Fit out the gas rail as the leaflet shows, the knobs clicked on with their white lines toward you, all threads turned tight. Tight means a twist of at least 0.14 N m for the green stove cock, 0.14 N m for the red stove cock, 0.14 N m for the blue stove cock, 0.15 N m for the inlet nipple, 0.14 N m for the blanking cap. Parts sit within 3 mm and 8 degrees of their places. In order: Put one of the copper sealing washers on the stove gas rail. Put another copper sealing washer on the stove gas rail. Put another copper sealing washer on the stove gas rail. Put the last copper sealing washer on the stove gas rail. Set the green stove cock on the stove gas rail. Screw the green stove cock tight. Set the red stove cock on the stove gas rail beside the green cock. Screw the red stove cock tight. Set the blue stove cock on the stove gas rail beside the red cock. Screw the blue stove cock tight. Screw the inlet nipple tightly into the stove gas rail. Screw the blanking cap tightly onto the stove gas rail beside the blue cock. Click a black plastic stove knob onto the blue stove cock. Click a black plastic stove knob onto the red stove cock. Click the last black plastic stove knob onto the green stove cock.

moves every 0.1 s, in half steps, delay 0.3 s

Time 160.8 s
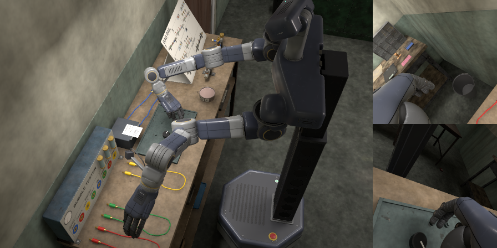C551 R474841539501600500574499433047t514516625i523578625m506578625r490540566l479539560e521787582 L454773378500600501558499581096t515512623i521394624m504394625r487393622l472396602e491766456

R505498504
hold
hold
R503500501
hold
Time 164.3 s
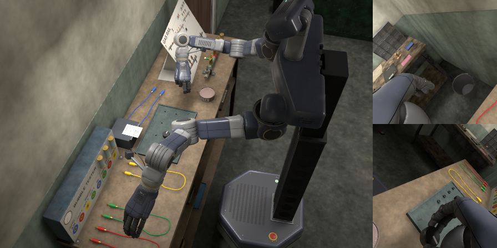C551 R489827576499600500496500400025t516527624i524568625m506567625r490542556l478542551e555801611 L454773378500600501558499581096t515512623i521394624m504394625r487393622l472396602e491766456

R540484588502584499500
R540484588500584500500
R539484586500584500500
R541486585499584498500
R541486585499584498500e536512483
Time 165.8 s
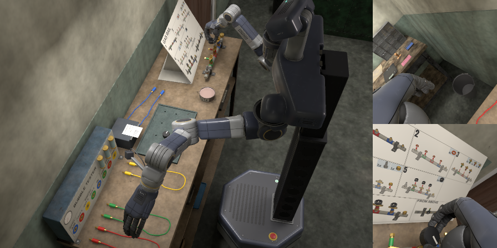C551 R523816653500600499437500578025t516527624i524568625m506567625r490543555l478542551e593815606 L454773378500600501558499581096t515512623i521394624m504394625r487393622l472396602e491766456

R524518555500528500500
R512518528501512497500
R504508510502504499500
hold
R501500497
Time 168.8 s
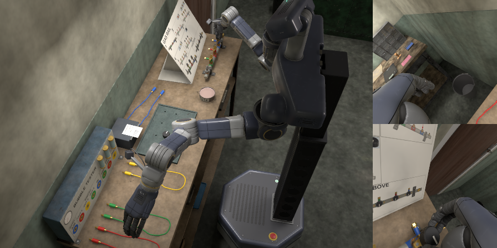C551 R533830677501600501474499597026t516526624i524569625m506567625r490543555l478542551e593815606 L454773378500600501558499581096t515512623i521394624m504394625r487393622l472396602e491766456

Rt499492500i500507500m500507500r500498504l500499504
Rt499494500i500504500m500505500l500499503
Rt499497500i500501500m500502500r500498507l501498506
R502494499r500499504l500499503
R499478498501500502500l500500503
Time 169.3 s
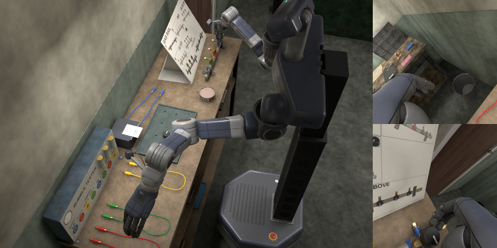C551 R533830676501600501473500596040t515519624i524575625m506574625r490542558l478541553e593815606 L454773378500600500558499581096t515512623i521394624m504394625r487393622l472396602e491766456

R497464499499502503500t500505500i500496500m500496500r500499504l501500503
R497474499t500512500i500488500m500488500
Ri500488500m500488500
Rt500511500i500487500m500488500
Rt500510500i500494500m500495500
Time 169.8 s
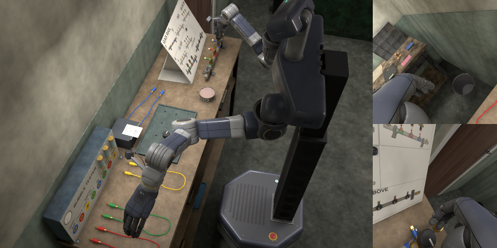C551 R532825676500600500474500597032t515523624i524570625m506570625r490540565l479539559e592813609 L454773378500600501558499581096t515512623i521394624m504394625r487393622l472396602e491766456

Rt500503500i499495500m500495500
Rt500503500
Rt500503499i499497499m500497499
Rt501514496i499492498m500494497r500501498l500500498
Rt500503499i500498499m500498499r500501500l500499500
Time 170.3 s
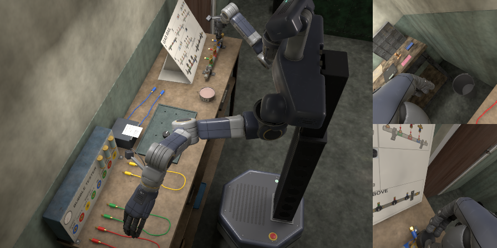C551 R532825676500600500474500597009t515534624i524558626m506559626r490540566l479539560e592813609 L454773378500600500558499581096t515512623i521394624m504394625r487393622l472396602e491766456

Rt501508497i500496498m500496498r500501498l500500499
Rt500495502i501504501m500503502r500500501l500500501
R503500501
R503510501e506500499
R503520498
R503522498
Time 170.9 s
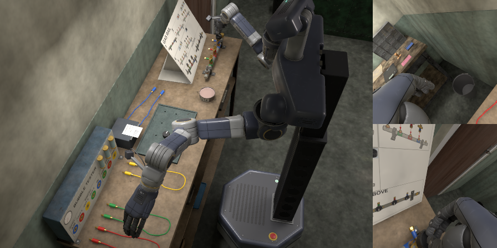C551 R532825676500600500474500597000t515542622i523554624m506554624r490541565l479539559e592813609 L454773378500600500558499581096t515512623i521394624m504394625r487393622l472396602e491766456

R503526498
R502534499t499498501
R502538499
R502538499
R503536501t499497501
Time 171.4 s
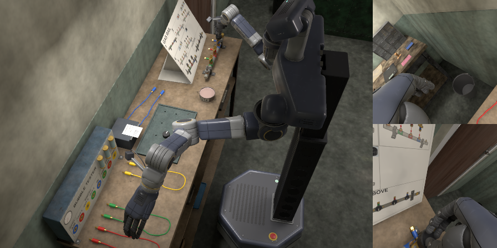C551 R532826677499600502474497597003t516538624i524557625m506557625r490540566l479539560e593814607 L455773377500600501558499581096t515512623i521394624m504394625r487393622l472396602e491766456

R503526501
R503516501
R503502498t499496501
R503490498
R503488498i499500500
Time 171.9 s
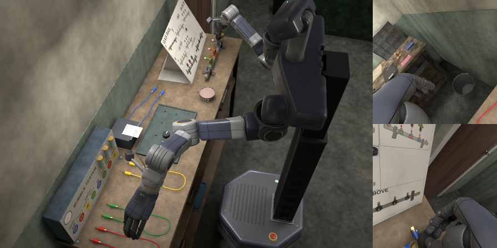C551 R532826677499600502474498597003t515538624i524557625m506557625r490540566l479539560e593814608 L455773377500600501558499581096t515512623i521394624m504394625r487393622l472396602e491766456

R503490498t500499500
Rt500502499i500499500
Ri501500500
R502498499
R502492499
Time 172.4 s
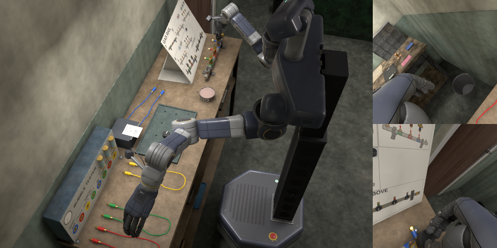C551 R532825677500600500474500597007t515535625i523557625m506557625r490540566l479539560e593813609 L454773378500600500558499581096t515512623i521394624m504394625r487393622l472396602e491766456

R499484494t500495500i500505500m500504500
R486484466500494500500t500487500i500513500m500513500
R473488432500488500500t500480500i500520500m500520500e496510490
R460494407500480500500e496516482
R454498394499474498500e492520475
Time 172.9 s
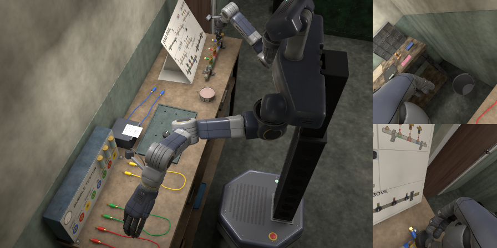C551 R532823676500600500474500597007t515536624i524558625m506558625r490540566l479539560e592813609 L454773378500600500558499581096t515512623i521394624m504394625r487393622l472396602e491766456

R453500388499468498500e491520473
R454502390500464500500e492520475
R454504390498460501500e493518476
R454504390498456501500e490514480
R452504391500454500500e488510484
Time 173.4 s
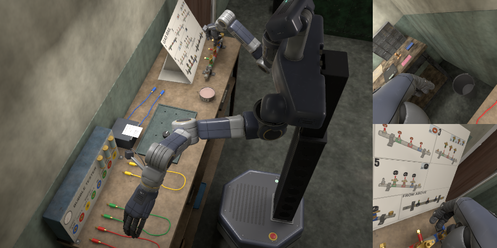C551 R521822651500600501455500589046t515516624i524578625m506578625r490540566l479539560e591817603 L454773378500600500558499581096t515512623i521394624m504394625r487393622l472396602e491766456

R452504391500454500500e484508489
R452506391498452501500e481504493
R455506392497450499500e480502498
R455506392498448501500e476498503
R453506393498448501500e472494508
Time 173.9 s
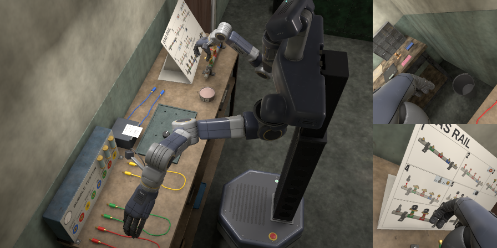C551 R506823618500600501420499560047t515516624i524578625m506578625r490540566l479539560e587822598 L454773378500600501558499581096t515512623i521394624m504394625r487393622l472396602e491766456

R453508393500448500500e464490510
R452508391500448500500e456488513
R454508390498450501500e450486514
R453508393498452501500e445482513
R453510393498452501500e438478510
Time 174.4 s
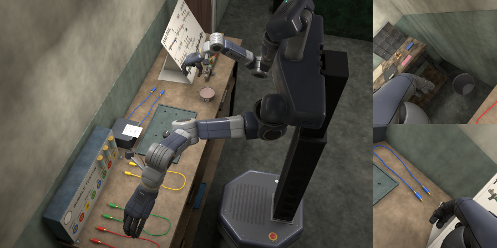C551 R494825591500600501402500519047t515516624i524578625m506578625r490540566l479539560e581820599 L454773378500600501558499581096t515512623i521394624m504394625r487393622l472396602e491766456

R453512393498452501500e432476504
R453512393498456501500e427476495
R453514393498458501500e424474488
R453516393499462503500e422472480
R454518394499464503500
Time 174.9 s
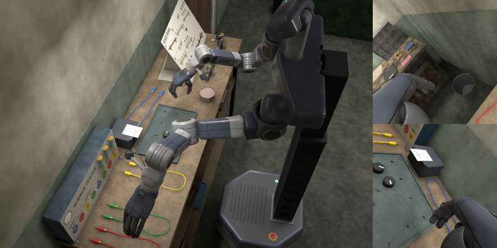C551 R480828557501600500405501468047t515516624i524578625m506578625r490540566l479539560e560813601 L454773378500600501558499581096t515512623i521394624m504394625r487393622l472396602e491766456

R452522395498468501500
R455528403498474501500
R470538432498482501500
R485540464499490503500
R496526490
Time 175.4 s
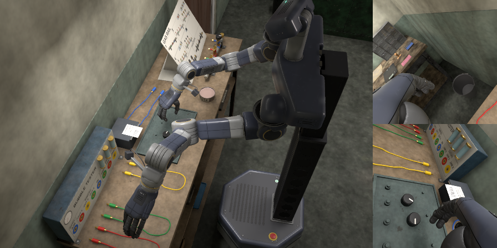C551 R468833530501600501421501439047t515516624i524578625m506578625r490540566l479539560e543807595 L454773378500600501558499581096t515512623i521394624m504394625r487393622l472396602e491766456

R501508502498500501500
R500500504
hold
hold
hold
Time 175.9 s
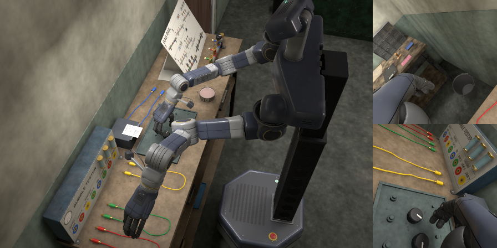C551 R464841520500600500427500432047t515516624i524578625m506578625r490540566l479539560e538807589 L454773378500600501558499581096t515512623i521394624m504394625r487393622l472396602e491766456

R502498503
hold
R502498503
hold
hold
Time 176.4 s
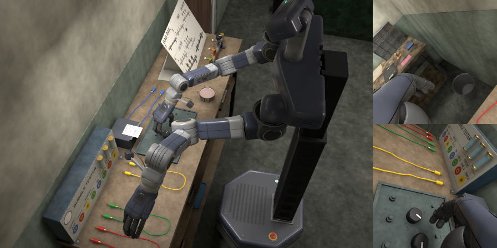C551 R463841520500600500427500432047t515516624i524578625m506578625r490540566l479539560e538807589 L454773377500600501558499581096t515512623i521394624m504394625r487393622l472396602e491766456

R504520502
R504542502
R503548501e511510498
R503542501t500505500i500496500m500495500
R504524502t500506500i500495500
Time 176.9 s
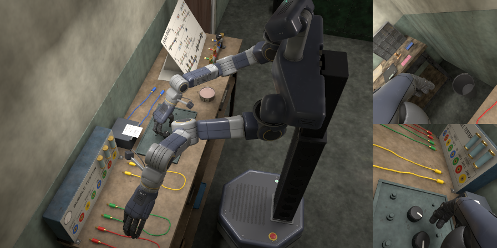C551 R463845520500600500427500432047t515516624i524578625m506578625r490540566l479539560e540809588 L454773377500600501558499581096t515512623i521394624m504394625r487393622l472396602e491766456

Ri500495500m500495500
R503498501t500504500i500495500m500495500
Rt500503500i500495500m500495500
Rt500503500i500495500m500495500
Rt500503500i500495500m500494500
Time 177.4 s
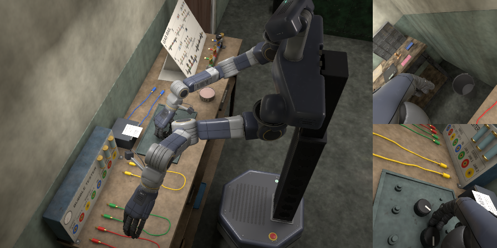C551 R463851520500600500427500432036t515521624i524573625m506572625r490540566l479539560e541810588 L454773378500600501558499581096t515512623i521394624m504394625r487393622l472396602e491766456

Rt500499500i500495500m500499500
Rt501507499i499497499m500496498
Rt502524493i498491497m499490495r500500498l500500498
Rt504538485i497484494m499483492r500500497l501500497
Rt504540483i497481493m499481492r500500497
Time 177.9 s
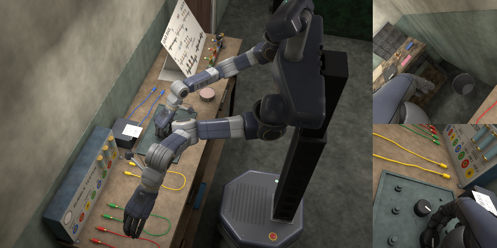C551 R463851520500600500427500432030t515522624i524566626m506567626r490540566l479539560e541810588 L454773378500600501558499581096t515512623i521394624m504394625r487393622l472396602e491766456

R503496501t504539483i497479492m500480491r500500497l501501497
R503484501r500500497
R503466505r500500497l500500498
R511448522500504500500r500500497l500500498
R521436541500508500500
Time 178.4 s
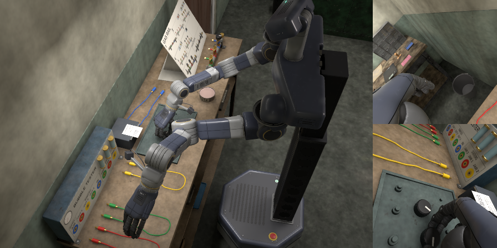C551 R463850520500600500427500432025t515526624i523566625m507566625r490540561l479540555e541810588 L454773378500600501558499581096t515512623i521394624m504394625r487393622l472396602e491766456

R533436566500514500500r500501497l500501498
R543444589500522500500e546506545
R549454599500526500500e558512544
R551462602500528500500t503539483r499501499l500501499e564516536
R550468605502532499500e566516528
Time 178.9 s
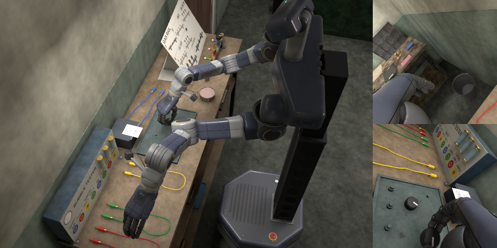C551 R468836531500600500421500439025t516526624i523566625m507566625r490541558l479541553e544809594 L454773377500600501558499581096t515512623i521394624m504394625r487393622l472396602e491766456

R551472607501534497500e566516520
R553474606501536497500i498480493m498481492r500501499e565516514
R553476606502536499500e562514509
R551480607500538500500e560512506
R552480609499540498500
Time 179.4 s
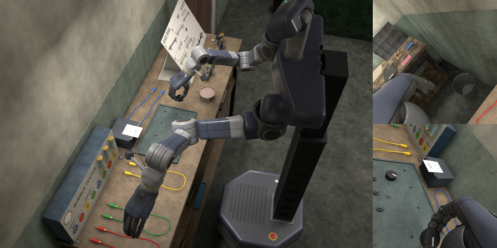C551 R482826560499600500407499464025t515526624i523566625m507566625r490542557l478542551e563814603 L454773378500600501558499581096t515512623i521394624m504394625r487393622l472396602e491766456

R552482609501540497500
R552484609502538499500
R552484609502538499500
R552484609501540497500e537498503
R551486607500538500500e535494507
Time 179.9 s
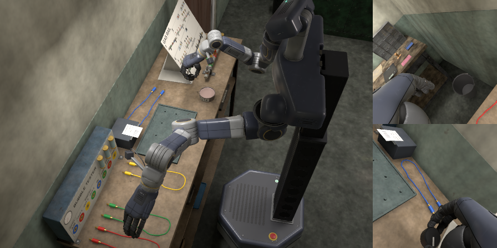C551 R497820592499600500400499504024t514526624i524566625m504566625r490542556l478542551e582818603 L454773378500600501558499581096t515512623i521394624m504394625r487393622l472396602e491766456

R551488607500536500500e530494507
R551488607500536500500e525492510
R551490607502534499500
R551492607502530499500
R551492607502528499500
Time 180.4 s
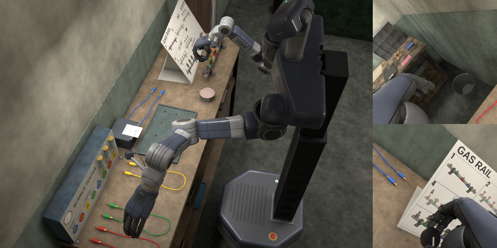C551 R510817622499600500408500539024t514526624i524566625m504566625r490542556l478542551e592817604 L454773378500600501558499581096t515512623i521394624m504394625r487393622l472396602e491766456

R551494607500526500500e519480519
R550498601500522500500e519480519
R538510573502514499500e514492508
R522518543503508501500
R510514517
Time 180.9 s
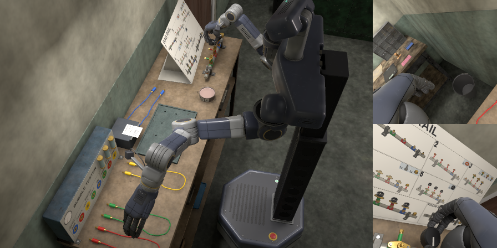C551 R523815649500600500420500560024t514526624i524566625m504566625r490542556l478542551e596814607 L454773378500600501558499581096t515512623i521394624m504394625r487393622l472396602e491766456

hold
R501500497i496479492m501481492
hold
hold
hold
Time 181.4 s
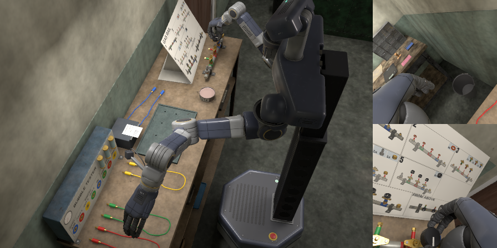C551 R527818658500600500424500564024t514526624i524566625m504566625r490542556l478542551e598814607 L454773378500600501558499581096t515512623i521394624m504394625r487393622l472396602e491766456

hold
R502498496
hold
hold
hold
R500516500497494502500
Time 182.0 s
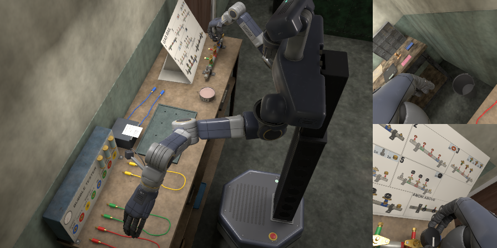C551 R527818657500600501423500564025t514526624i523566625m505566625r490542556l478542551e598814607 L454773378500600500558499581096t515512623i521394624m504394625r487393622l472396602e491766456

R500534500496490505500
R503538501499492503500
R502536499500494500500
R502530499
R502522499
R502510499
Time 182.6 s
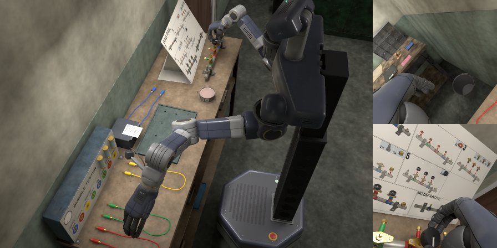C551 R527825658498600499420499560025t514526624i523566625m505566625r490542556l478542551e599817603 L454773378500600500558499581096t515512623i521394624m504394625r487393622l472396602e491766456

Rt503538483r500501500
hold
hold
R502502499
R502504499500498500500t503530489i498484495m501485494
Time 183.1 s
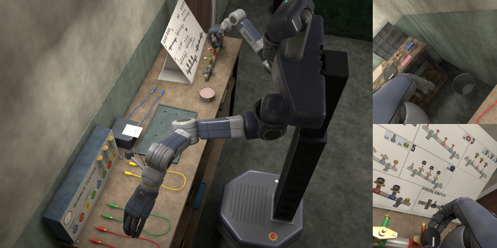C551 R526829658499600499419500559025t514526624i523566625m505566625r490543556l478542551e599818601 L454773378500600501558499581096t515512623i521394624m504394625r487393622l472396602e491766456

Rt501511498i499494499m501495499
R503500501500498500500t500499500i500501500m500501500
Rt500498500i500502500m499502500
Rt500498500i500503500m499503500
Rt500497500i500504500m499504500
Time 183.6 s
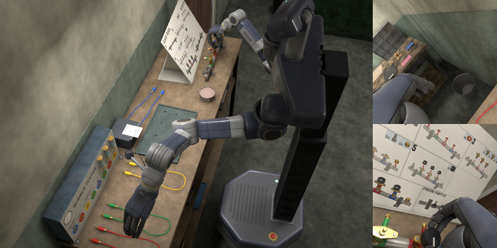C551 R526830657499600499419499559026t513525624i523566625m505567626r490543556l478542551e599818601 L454773378500600501558499581096t515512623i521394624m504394625r487393622l472396602e491766456

Rt501493500i500508500m501507500r500498503l500499501
Rt502495500i500505500m501505500r500499503l501498505
Rm502503500r500498507l500499504
R502496499t501500500r500500504l500499503
R501478497502500499500r500500503l500500502
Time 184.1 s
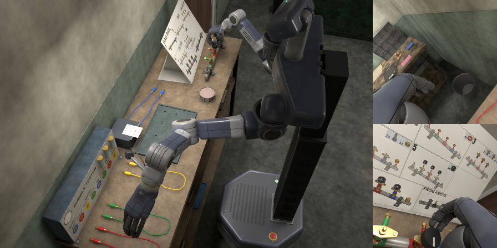C551 R526830658499600499419500558037t513520624i523572625m504573626r490543557l478541552e599818601 L454773378500600501558499581096t515512623i521394624m504394625r487393622l472396602e491766456

R502464496502502499500t500505500i500496500m500495499r500499504l501499504
R502474496502502499500t500512500i500488500m500487499
Ri500488500
Rt500510500i500487500m500488500
Rt500510500i500494499m500496500
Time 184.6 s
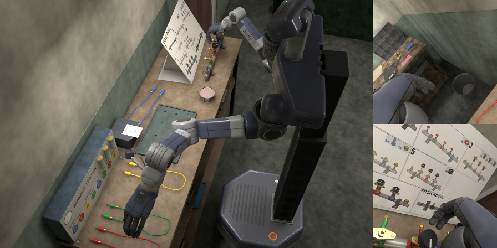C551 R527826657499600500419500559040t515519624i523574625m506574626r490541564l478539557e599817603 L454773378500600501558499581096t515512623i521394624m504394625r487393622l472396602e491766456

Rt500505500i500495499m500496500
Rt500503500i500498500m500497500
Rt501502499i500499500m500498499
Rt502515495i499493498m500493497r500500498l500500498
Rt500504499i500498499m500498499r500500499l500501500
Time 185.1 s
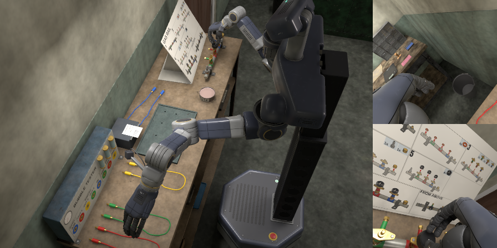C551 R526825657500600500419500559009t515535624i523558625m506560625r490540566l479539560e598817603 L454773378500600501558499581096t515512623i521394624m504394625r487393622l472396602e491766456

Rt501512496i499494498m500494498r500500498l500500499
Rt499494503i501503501m500503502r500500501l500500501
R503500501t500502500i500498500m500499500r500501500l501500500
R503510501t499494502i500503501m500503502r500500501l500500501e506500499
R502520499i500502501
R502522499
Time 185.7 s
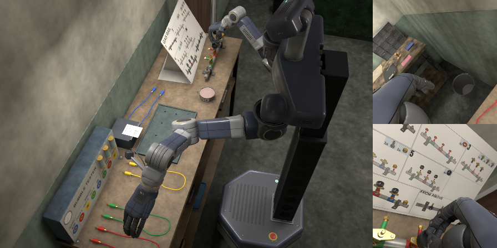C551 R527825657500600500419500559000t516543622i523554624m506554623r490540565l479539559e598817603 L454773378500600501558499581096t515512623i521394624m504394625r487393622l472396602e491766456

R502526499t500495501m500502501
R502532499t500495502i501503501m500502501
R502538499t500494502m500503501
Rt500494502i501504501
R501536502t500493502i501504501
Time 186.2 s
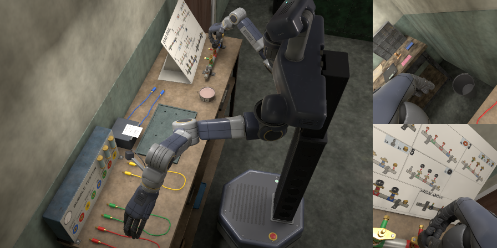C551 R527826657498600501419498559000t515541623i523554625m506555624r490540566l478539560e599817602 L455773377500600501558499581096t515512623i521394624m504394625r487393622l472396602e491766456

R501526502t500492503i501504502m500503502
R501514502t500491503i501505502
R501500502t500490503m501504502
R502490499t500489503
R503488498t500491502i501504501
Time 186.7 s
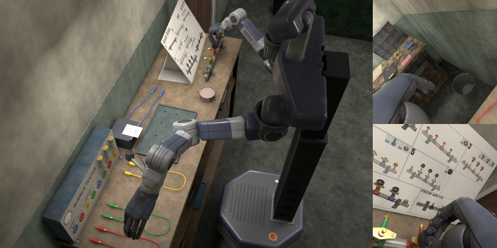C551 R527827657499600501419498559000t515541623i523555625m506556624r490540566l478539560e599818602 L455773377500600501558499581096t515512623i521394624m504394625r487393622l472396602e491766456

Rt500500499i500499499m500499499
Rt500505498i499497499m499498499
Rt500506498
hold
R500492500i500499500m500499500
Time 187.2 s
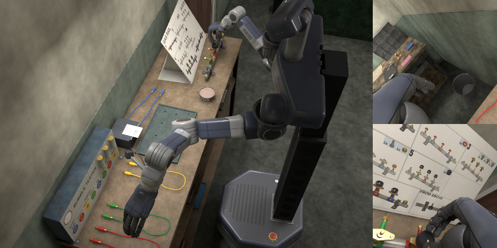C551 R527825657500600500419500559012t515532626i524559626m507559626r490540566l478539560e599817603 L454773378500600500558499581096t515512623i521394624m504394625r487393622l472396602e491766456

R499484494t500496500i500505500m500505500
R489484467500496500500t500487500i500513500m500513500
R475488436500490500500t500480500i500520500m500520500
R464494410500482500500e492510486
R458498397500474500500
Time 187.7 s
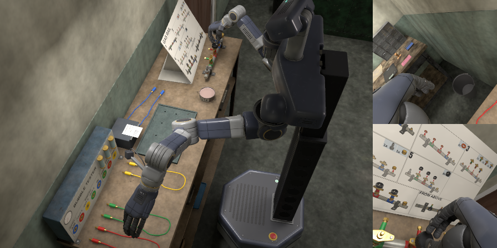C551 R526823657500600500419500559007t515536624i523558625m506558625r490540566l478539560e599816604 L454773378500600500558499581096t515512623i521394624m504394625r487393622l472396602e491766456

R456502393500470500500
R456502393500466500500
R456502393500464500500e482504497
R456504393499460498500
R457504395497458499500
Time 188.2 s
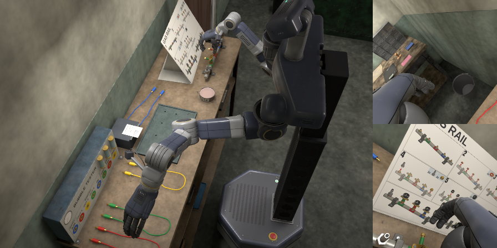C551 R516822633500600500409500542047t515516624i523578626m506578625r490540566l478539560e596819600 L454773378500600501558499581096t515512623i521394624m504394625r487393622l472396602e491766456

R457504395498456501500
R456506393498454501500
R456506393500454500500e463490516
R456506393500454500500e456484520
R457506395498454501500e448484518
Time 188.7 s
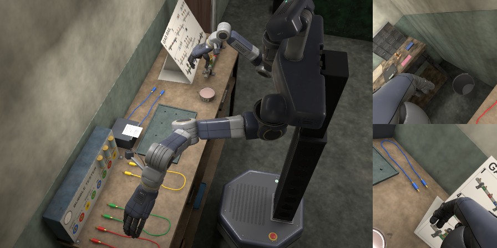C551 R504823603500600500400500505047t515516624i523578626m506578625r490540566l478539560e589820600 L454773378500600501558499581096t515512623i521394624m504394625r487393622l472396602e491766456

R457508395498452501500e439482516
R455508396498452501500e433478513
R455508396499454503500e426476505
R457510395499454503500e422476499
R457510395498454501500e417472490
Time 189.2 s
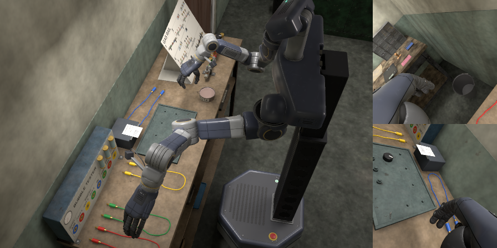C551 R491825574501600500408501461047t515516624i523578626m506578625r490540566l478539560e575816604 L454773378500600501558499581096t515512623i521394624m504394625r487393622l472396602e491766456

R455510396498456501500e413470480
R455512396498460501500e414468471
R455514396498462501500
R455514396499464503500
R455518396499468503500
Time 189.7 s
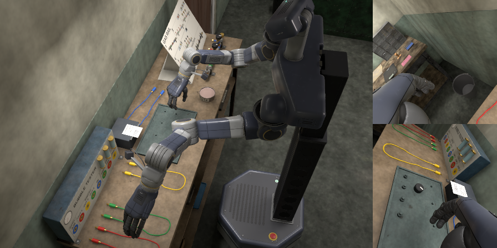C551 R479828544501600500434501425047t515516624i523578626m506578625r490540566l478539560e553809603 L454773378500600500558499581096t515512623i521394624m504394625r487393622l472396602e491766456

R457524400498472501500
R460530407498476501500
R471536438499484503500
R486540469499490503500
R496526493
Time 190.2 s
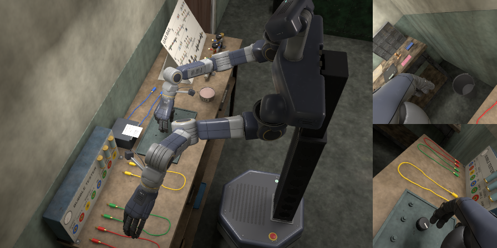C551 R466834515501600501462501407047t515516624i523578626m506578625r490540566l478539560e531800587 L454773378500600501558499581096t515512623i521394624m504394625r487393622l472396602e491766456

R501508502e498498501
hold
hold
hold
hold
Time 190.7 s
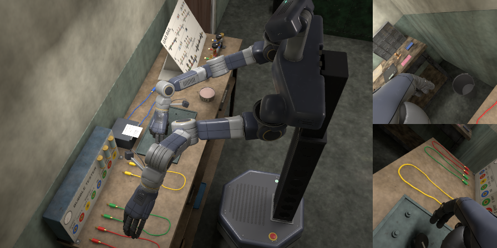C551 R462841505500600500471500404047t515516624i523578626m506578625r490540566l478539560e527799579 L454773378500600501558499581096t515512623i521394624m504394625r487393622l472396602e491766456

R502498503
R503498505
hold
hold
hold
